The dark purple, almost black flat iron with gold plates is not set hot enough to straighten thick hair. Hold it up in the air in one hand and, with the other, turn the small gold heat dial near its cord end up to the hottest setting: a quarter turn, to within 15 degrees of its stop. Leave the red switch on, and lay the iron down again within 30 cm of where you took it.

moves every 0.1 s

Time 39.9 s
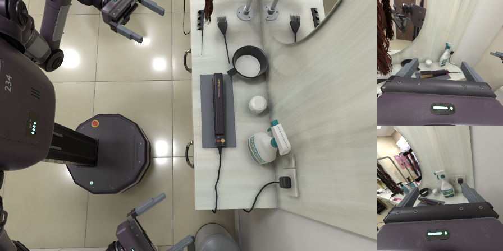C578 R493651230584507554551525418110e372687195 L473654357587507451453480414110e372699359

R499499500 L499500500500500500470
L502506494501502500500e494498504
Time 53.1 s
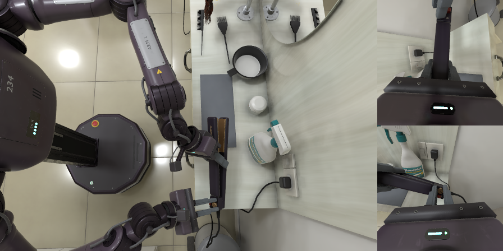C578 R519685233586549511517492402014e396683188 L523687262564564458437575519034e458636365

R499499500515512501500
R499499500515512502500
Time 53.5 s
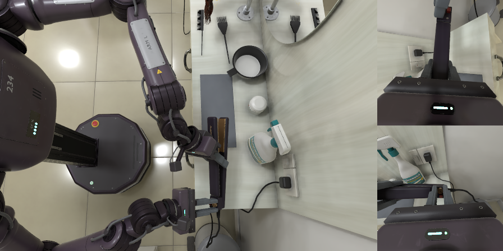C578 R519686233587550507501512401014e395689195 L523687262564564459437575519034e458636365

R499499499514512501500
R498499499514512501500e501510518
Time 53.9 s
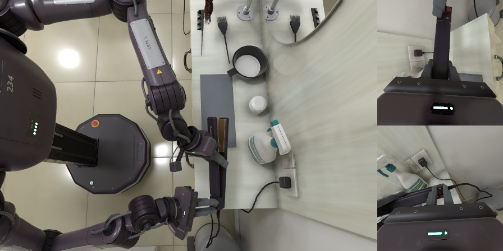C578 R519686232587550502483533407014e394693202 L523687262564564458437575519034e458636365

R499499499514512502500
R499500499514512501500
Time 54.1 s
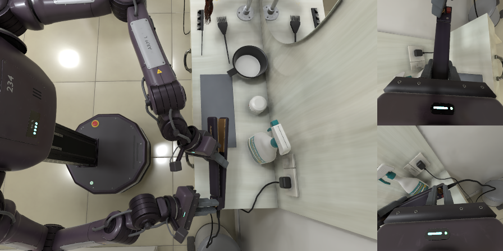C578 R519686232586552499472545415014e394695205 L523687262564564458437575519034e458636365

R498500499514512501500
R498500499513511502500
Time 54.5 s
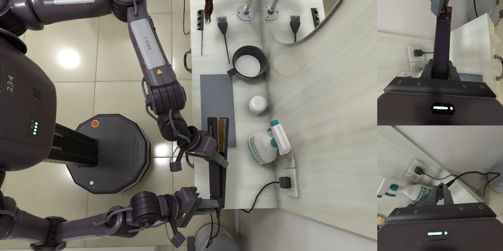C578 R518686232584554496459559431014e394697210 L523687262564564458437575519034e458636365

hold
R499499500500501500500
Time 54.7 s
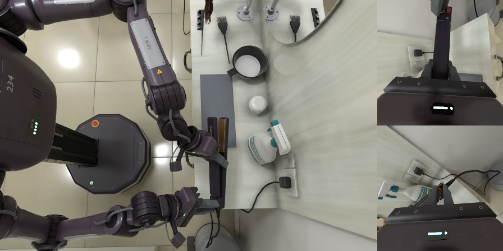C578 R518686232584554496458560432014e395697212 L523687262564564458437575519034e458636365

hold
hold
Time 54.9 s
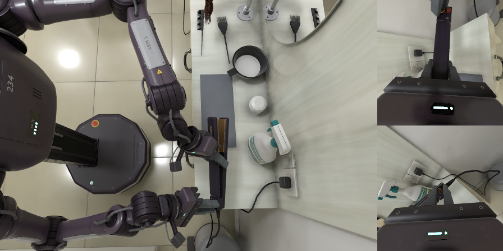C578 R518686232584554496458560432014e395697211 L523687262564564458437575519034e458636365

hold
R499499500499500500540
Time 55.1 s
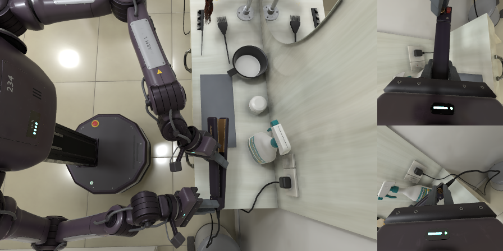C578 R518686232584554496458560432014e395697211 L523687262564564458437575519034e458636365

R499498500499500500540
R498498500499500500540
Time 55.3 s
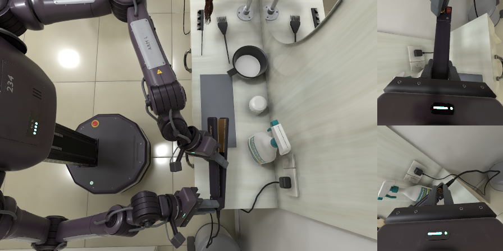C578 R518686232584554496458560432014e395697211 L523687262564564458437575519034e458636365

R498499500500500499540
R499499501500500499540
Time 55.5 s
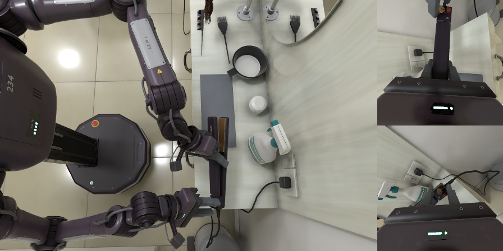C578 R518686231584554496458560432040e394697211 L523687263564564459437575519034e458636365

R499498502499500500540
R499498501499500500540
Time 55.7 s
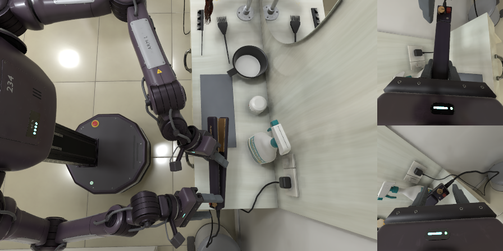C578 R518686231584554495458560432069e395697210 L523687263564564459437575519034e458636365

R499499501500500500540
R498499501500500500534
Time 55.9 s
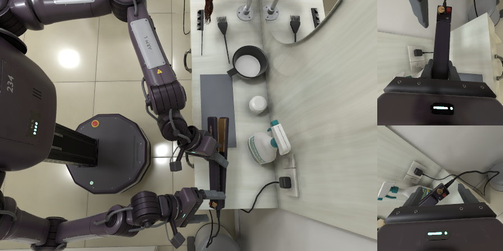C578 R518686231584554495458560432090e395697210 L523687262564564459437575519034e458636365

hold
hold
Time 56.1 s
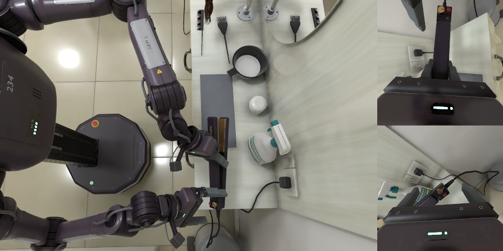C578 R518686231584554495458560432110e395697210 L523687262564564458437575519034e458636365

hold
hold
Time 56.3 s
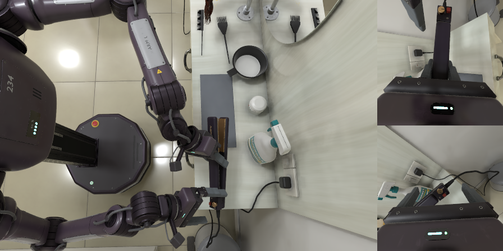C578 R518686231584554495458560432110e395697210 L523687262564564458437575519034e458636365

hold
R495496501
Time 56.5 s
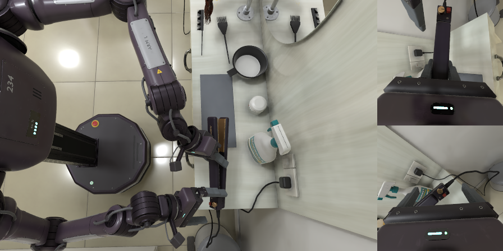C578 R518686231584554495458560432110e395697210 L523687262564564458437575519034e458636365

R490492500
R483489499 L498499505499500502500
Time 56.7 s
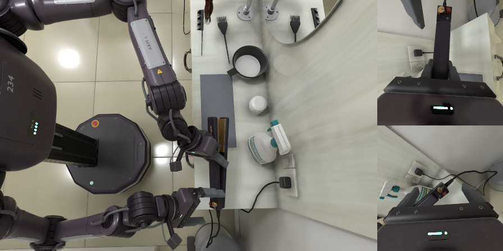C578 R516684231584554495458560432110e394697211 L523687263564565458437575519034e458636365

R477486499 L499501513499499505500
R471484499 L500504521498498509500
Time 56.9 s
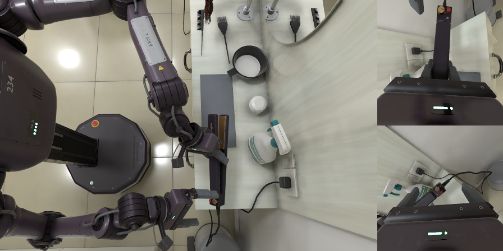C578 R510681230584554495458560432110e391698214 L524688266561568459433572518034e458636367

R466484499 L501506526497498511500
R464487498 L501508530497497513500
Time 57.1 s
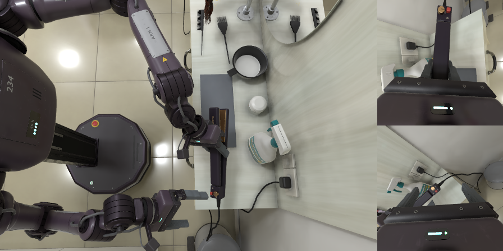C578 R504678230584554495458560432110e386700221 L524689270557571458428567516034e457636370

R465490497 L501509533497497515500
R473493498 L501509530496498514500
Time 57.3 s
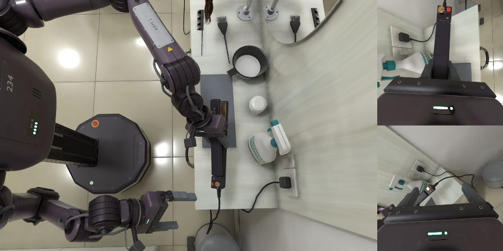C578 R495676229584554495458560432110e381701232 L525692279547577458419557512034e456636373

R484495500e501499523 L500507522497498510500
R490497500500499500500e513500509 L500505516498498507500
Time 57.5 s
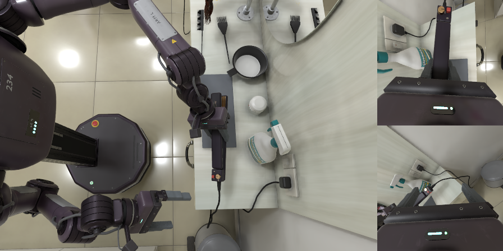C578 R493675230584554495458560432110e380701238 L525694283542579457415551510034e455637376

R492497501e525501501 L500504513499499506500
R491498500e535502498 L499504513499499507500
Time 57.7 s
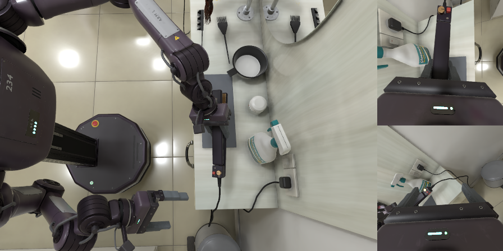C578 R491674230584554496459560432110e384701238 L525695286540581457413548509034e454637377

R492501497e532501498 L500506519498498509500
Re518500501 L501512528497497513500
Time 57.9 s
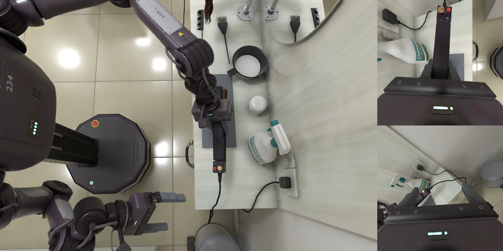C578 R490674229584553496459560432110e390701237 L525696289535583456409542508034e454637377

R498501501500500501500 L501517534496497515500
L500520536496497516500
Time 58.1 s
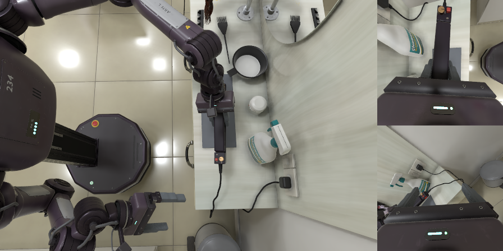C578 R490675229584554496458560432110e392701238 L526702298523586454404528504034e453638379

L500524535496497516500
Re501500493 L500528532497497516500
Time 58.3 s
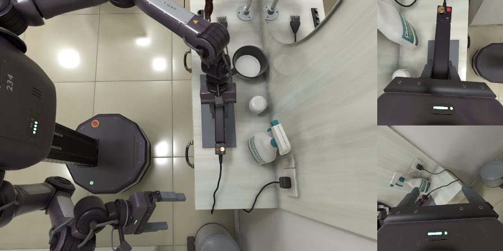C578 R490675229584554496458560432110e392701240 L526708306513587452401515501034e453639378

L500530527498498513500
L500530519498498509500
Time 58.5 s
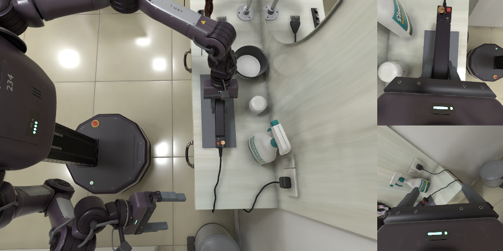C578 R490675229584554496458560431110e392701238 L527713311507587451400508500034e454640375

L500528513499499506500
L499524509500499503500
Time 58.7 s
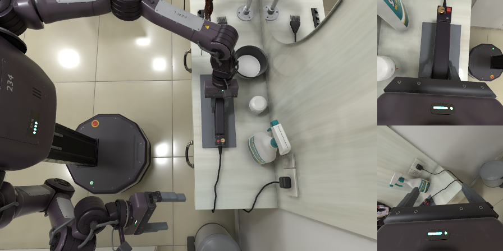C578 R490675229584554496458560432110e392701238 L527722314502587450400502499034e456642370

L498518505500499501500
L498513502
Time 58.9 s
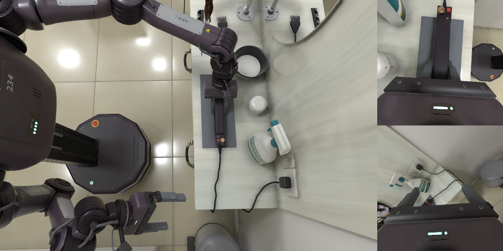C578 R490675229584554496458560432110e392701238 L527726315502587450400501498034e456643369

L498508501
L498502501500500500500
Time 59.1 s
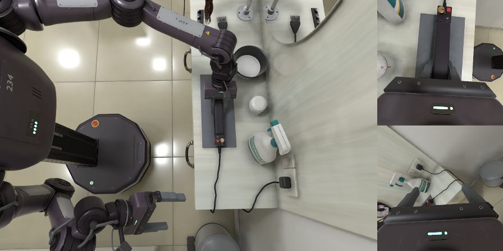C578 R490675229584554496458560432110e392701238 L527727315502587450400501498034e456644367

L498499501
hold
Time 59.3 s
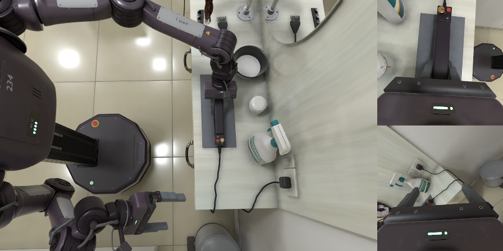C578 R490675229584554496458560432110e392701238 L527727315502586450400501498034e456644367

hold
hold
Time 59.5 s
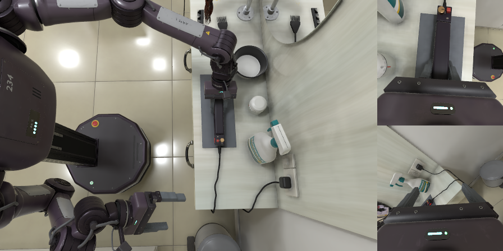C578 R490675229584554496458560432110e392701238 L527727315502586450400501498034e456644367

hold
R499498499e503500504 L497499500
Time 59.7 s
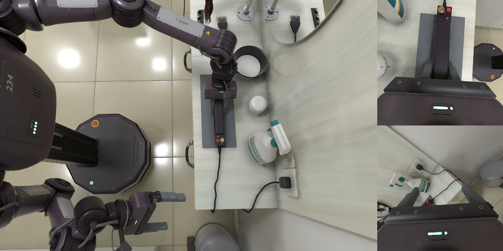C578 R490675229584554496458560431110e392701238 L527727315502586450400501498034e456644367

Re503500505
Re503500502
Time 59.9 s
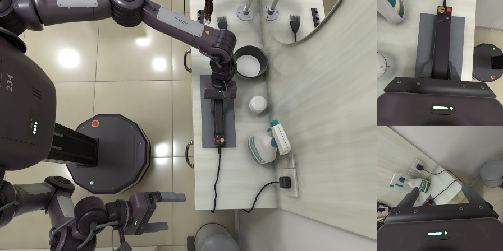C578 R490675229584554496458560432110e392701240 L527727315502586449400501498034e456644368

hold
hold
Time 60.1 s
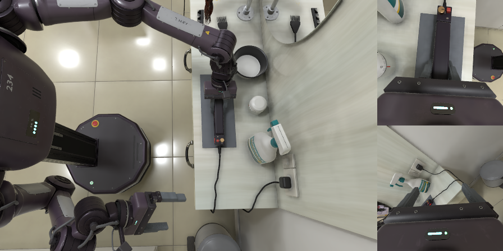C578 R490675229584554496458560432110e392701240 L527727315502586449400501498034e456644368

hold
L497499500501500500540
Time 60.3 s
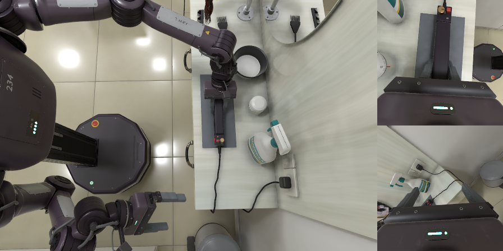C578 R490675229584554496458560432110e392701240 L527727315502586449400501498034e456644368

L497499500501500500540
L498499500501501500540
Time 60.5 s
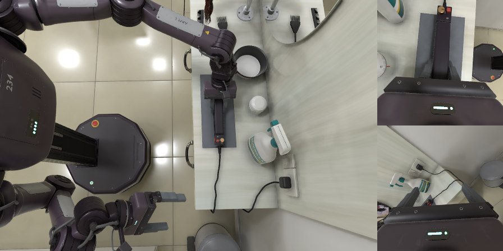C578 R490675229584554496458560431110e392701241 L527727315502586449400501498034e456644368

L498499500501501500540
L497499500501500500540
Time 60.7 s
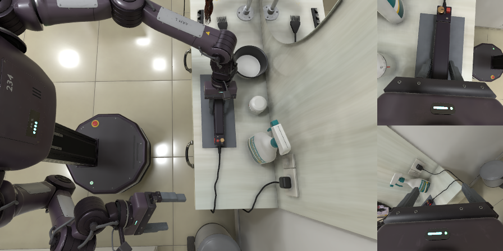C578 R490675229584554496458560432110e392701241 L527727315502586450400501498051e456644367

L497499500501500500540
L498499500500500500540
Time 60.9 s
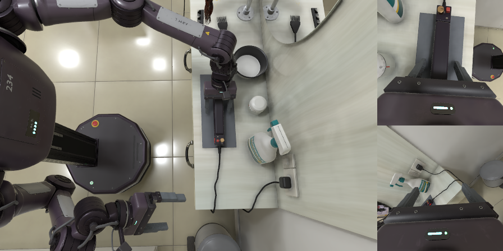C578 R490675229584554496458560432110e392701241 L527727315502587450400501498074e456644367

L499499500500500500538
L498499500
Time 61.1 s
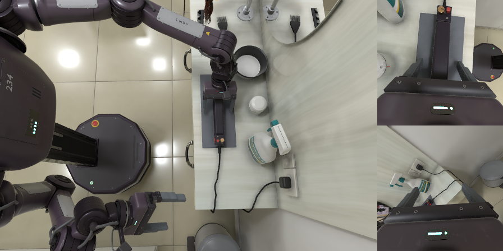C578 R490675229584554496458560432110e393701241 L527727315501587450400501498095e456644367

hold
hold
